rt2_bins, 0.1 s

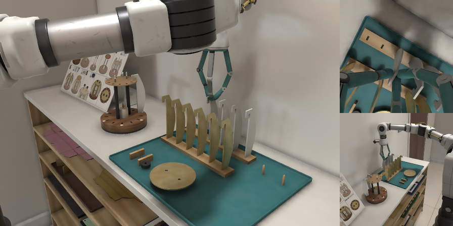R 667 -152 167, 0 0 -100, 7 -100 0, 4, tips 0 -11 199, 7 4 200, -4 3 200. Base. Camera 59 -778 478, 54 75 -39, 81 -58 -1

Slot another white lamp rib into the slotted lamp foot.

0 128 128 128 128 128 128 255 128 132 126 124 125 125 132 125 126 128 128 128
